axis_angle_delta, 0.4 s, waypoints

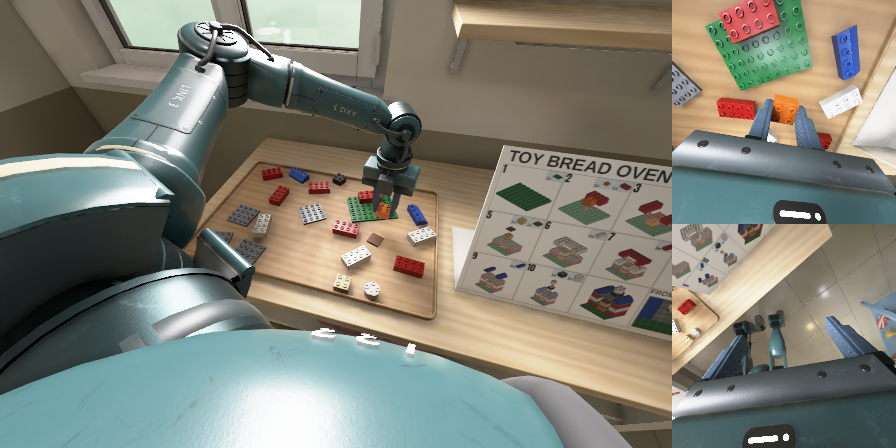R 396 -264 329, 0 0 -100, 0 -100 0, 110. L 494 236 79, 0 -1 -100, 27 -96 1, 30. Base. Head 40 48. Camera 90 51 495, 52 43 -74, 64 -77 0

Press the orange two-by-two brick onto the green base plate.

right position: 0.0 0.0 0.0
left position: 4.1 5.5 -0.7; rotation: 0.01 0.00 1.00 29.0; gripper: 2.2
base: 0.0 0.0 0.0
